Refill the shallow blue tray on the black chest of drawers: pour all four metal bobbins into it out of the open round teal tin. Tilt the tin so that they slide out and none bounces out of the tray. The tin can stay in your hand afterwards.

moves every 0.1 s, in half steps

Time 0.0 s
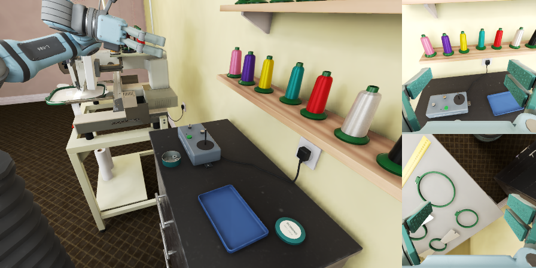C532 R446588220500600500540500592120e394550244 L474519394593529523523502403120e403522435

L500500500500500500482
L500508500500498502500
L500518500499498504500
L500538500497494508500
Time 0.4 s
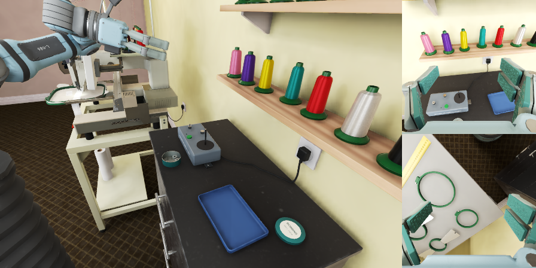C532 R446588220500600500540500592120e394550244 L475522394592531524524502403102e403521435

L502564502496490512500
L501586506496488514500e528546490
L499600508493486517500e532570491
L496606512493484517500e515548496
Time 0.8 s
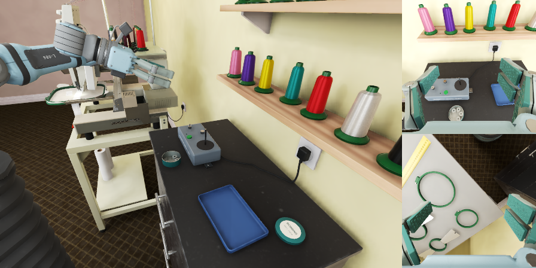C532 R446589220500600500540500592120e394550244 L475541396586541531534501406102e407530433

L494608513494484515500
L490606515494486515500
L487606516494486515500
L487604516494488513500
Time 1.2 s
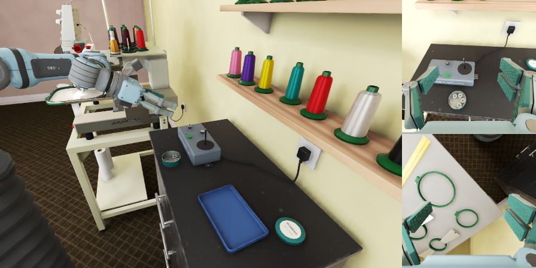C532 R446589220500600500540500592120e394550244 L473565399577550538544501410102e407541433

L487604518494488513500
L485606520494488513500
L483604520492488511500
L481600521492488511500
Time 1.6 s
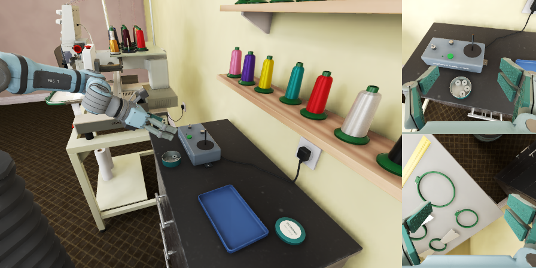C532 R446589220500600500540500592120e394550244 L470589404569558542552501415102e401557431

L481602521492490511500
L481590519493492509500
L483578518493492507500
L488554512495494505500
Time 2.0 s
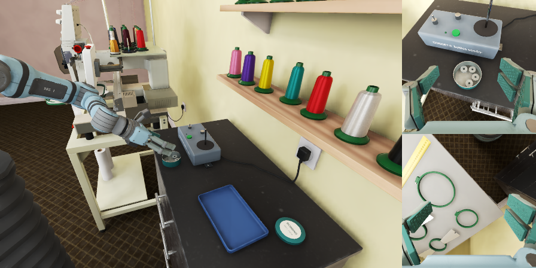C532 R446588221500600500540500592120e394550244 L466608408563564544558500418102e392569429

L491534507
L493520503498498502500
hold
hold
hold
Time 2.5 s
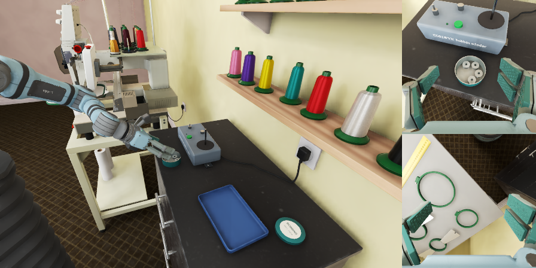C532 R446589220500600500540500592120e394550244 L465611409561565544559500419102e390571428

hold
L508510503
L515522508
L517532511
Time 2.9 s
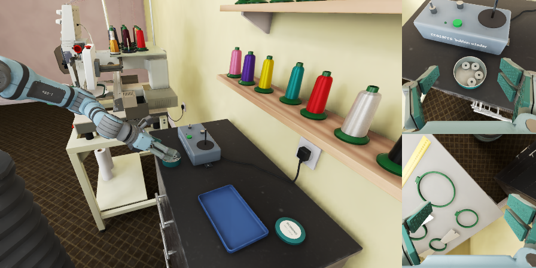C532 R446588220500600500540500592120e394550244 L468615410561565544559500419102e389573427

L521540511
L517540509500502500500
L511536506
L506524503
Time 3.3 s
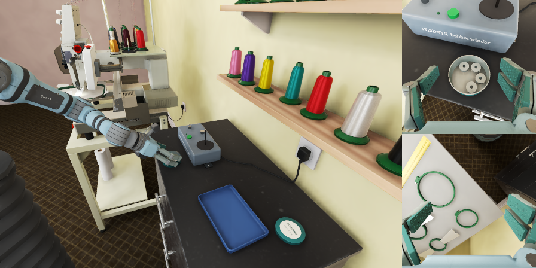C532 R446589221500600500540500592120e394550244 L471623412561566544558500419102e387579422

L500514502
L500506500
hold
hold
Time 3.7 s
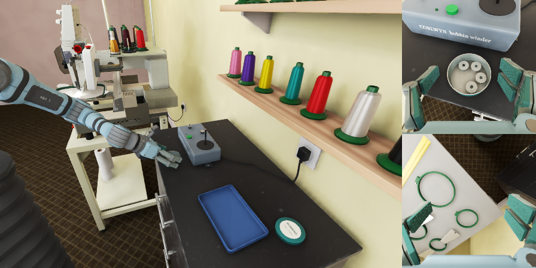C532 R446588220500600500540500592120e394550244 L471624412561565544558500419102e387581421

L498500500500500500463
hold
hold
hold
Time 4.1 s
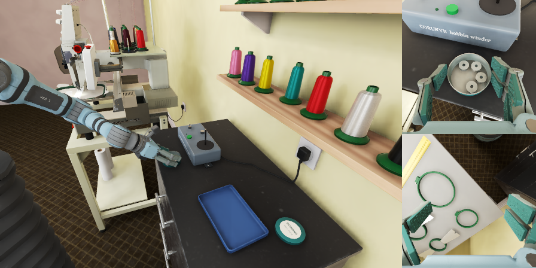C532 R446589220500600500540500592120e394550244 L471624412561565544558500419074e386581421

hold
hold
L500498500
L498490500
L498482498
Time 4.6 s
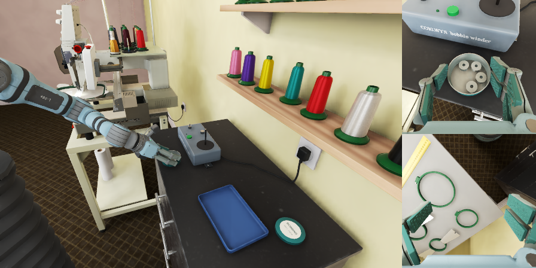C532 R446589220500600500540500592120e394550244 L471623412561566544558500419074e387580422

L499470494498498500500
L500464490496496499500
L502472490494494499500
L503484492494494499500
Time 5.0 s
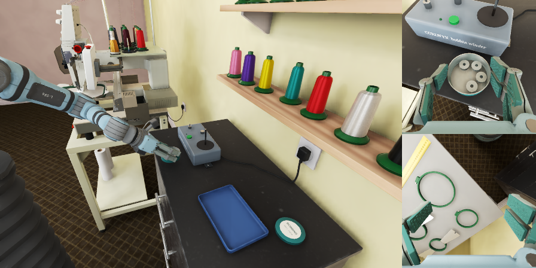C532 R446588220500600500540500592120e394550244 L471617411560567544561497421074e390577424

L503490494
hold
L500500500
hold
L500498498
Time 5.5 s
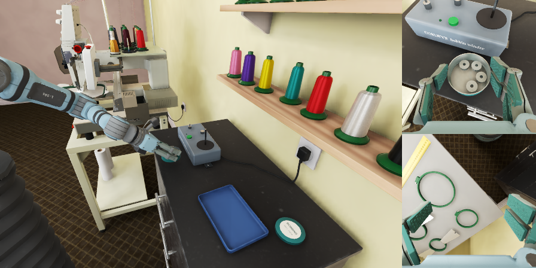C532 R446589221500600500540500592120e394550244 L471616410560567544561496421074e391577424

L503492492496496497500
L506484487490492496500
L512474476484486496500
L515468466479480495500
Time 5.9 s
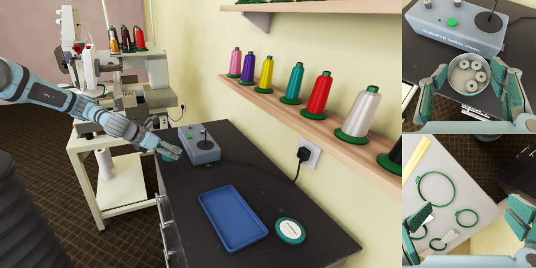C532 R446588221500600500540500592120e394550244 L473613407559569543566489426074e393578422

L520470461473478494500
L524478461473478494500
L528488462472476496500
L530494460470476495500
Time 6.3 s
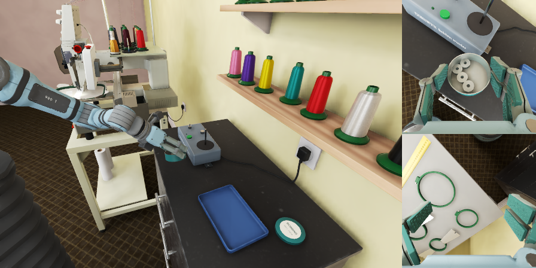C532 R446589220500600500540500592120e394550244 L478608398554575538578473443074e402583412

L532496460473478494500
L532498460473476494500
L535500459473476494500
L537500459473476494500
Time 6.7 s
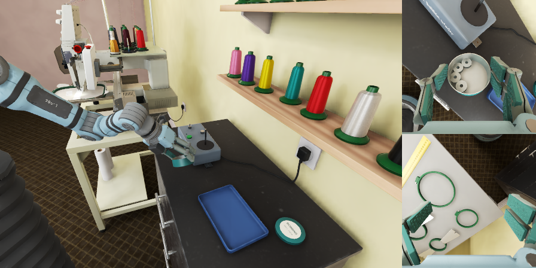C532 R446588221500600500540500592120e394550244 L485608390550581531585460465074e410586400

L537500459473476494500
L537500459473476494500
L539500459472476496500
L541500460472476496500
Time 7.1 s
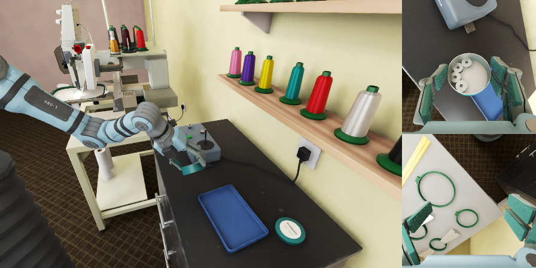C532 R446589220500600500540500592120e394550244 L494608380547585523588454491074e417585389

L541502460473474494500
L541504460473474494500
L541506460473476494500
L541506458473476494500
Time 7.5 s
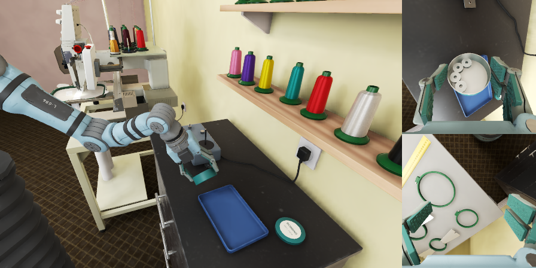C532 R446589220500600500540500592120e394550244 L503609371546588514586452519074e424581380

L541506458473474494500
L539504459473474494500
L539504459473476494500
L538506461473476494500
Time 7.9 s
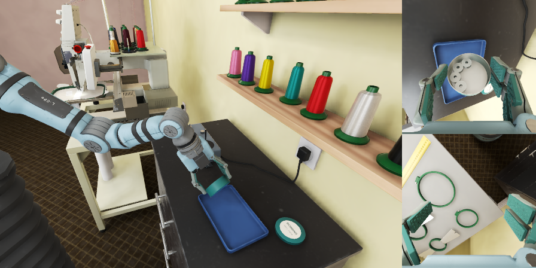C532 R446589220500600500540500592120e394550244 L512610362546588504578457544074e429576372

L538506461473474494500
L536506463473476492500
L533508467473478490500
L531510470473480490500
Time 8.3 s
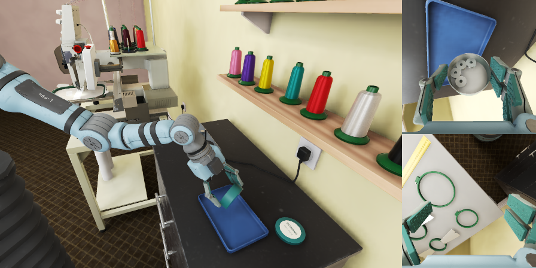C532 R446589220500600500540500592120e394550244 L521612353550586495566465566074e433571367

L521510479479484491500
L512508488487490492500
L505506497
hold
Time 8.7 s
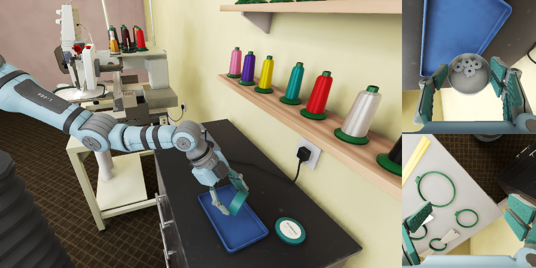C532 R446589220500600500540500592120e394550244 L524613349555583490559469575074e433570366

L500500502
hold
L500500500498498500500
L503502496496496497500
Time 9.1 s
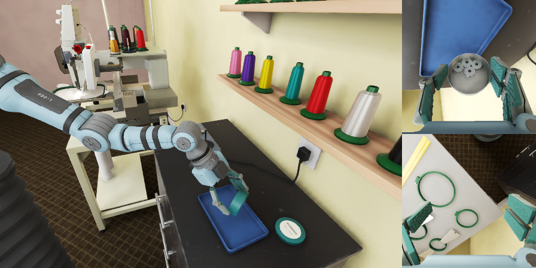C532 R446589220500600500540500592120e394550244 L524614349555583490558470575074e433570366

L507504491493494495500
L515510482483490491500
L520514477478486486500
L513520480476488482500
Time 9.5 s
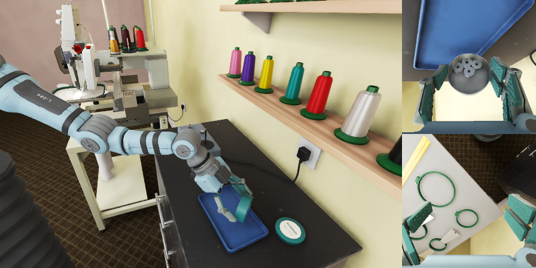C532 R446589220500600500540500592120e394550244 L528616345562577485550476583074e433571365

L506524487477490478500
L499522496480494475500
L493518503484500475500
L491510505489502480500
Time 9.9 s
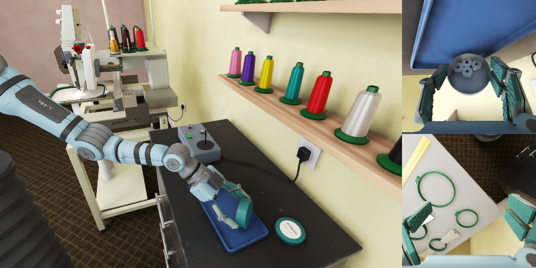C532 R446589220500600500540500592120e394550244 L527621345575563477544480588074e426580369

L493504505492500487500
L496502501495500491500
L498500500497500491500
L498500500497500493500
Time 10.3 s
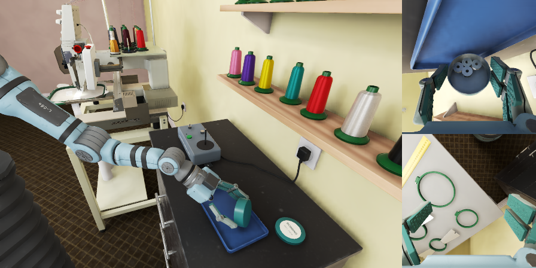C532 R446589220500600500540500592120e394550244 L527621345579556476542479588074e423584371

L498500502497500495500
L496500501497500493500
L496502501497500493500
L498500502497500493500
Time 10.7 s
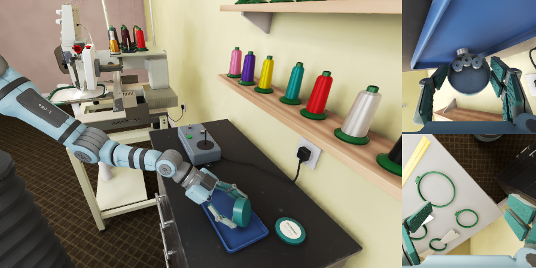C532 R446589220500600500540500592120e394550244 L526622345581552474541480589074e421585372

L498500502497500493500
L498500500497500493500
L498500500497500495500
L498502502497500495500
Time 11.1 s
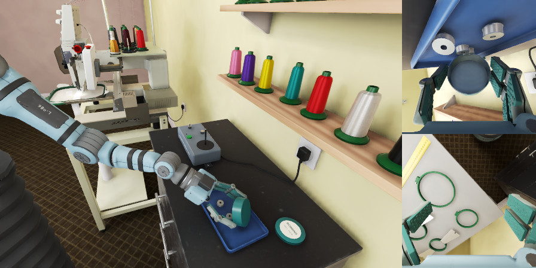C532 R446589220500600500540500592120e394550244 L526622345583548473540480589074e419587373

L498502502497500493500
L496502501497500493500
L496500501497500493500
L498500502497500493500
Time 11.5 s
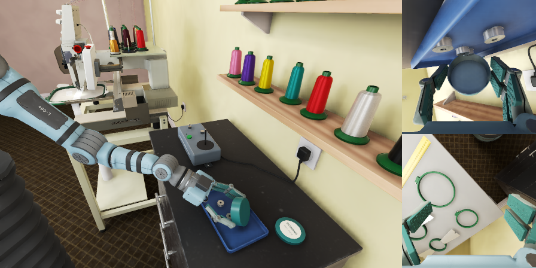C532 R446589220500600500540500592120e394550244 L525622346586543472539480590074e418588374

L498500502497500495500
L498500500497500495500
L498500500497500495500
hold
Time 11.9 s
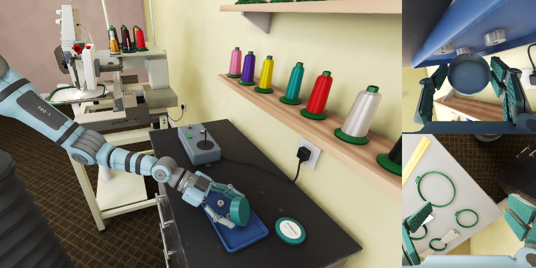C532 R446589220500600500540500592120e394550244 L525622346587540471539481590074e417589375

L500500500
hold
hold
L500490500502500502500
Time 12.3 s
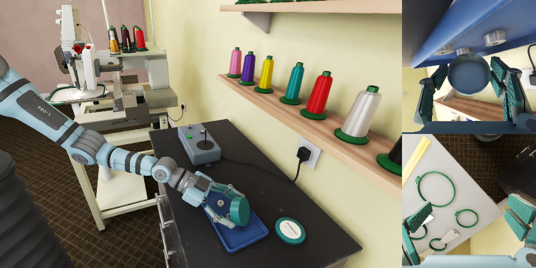C532 R446589220500600500540500592120e394550244 L525622346587540471539481590074e417589375

L502482498503500507500
L505472497508500513500
L507462497511500518500
L507458497513500522500
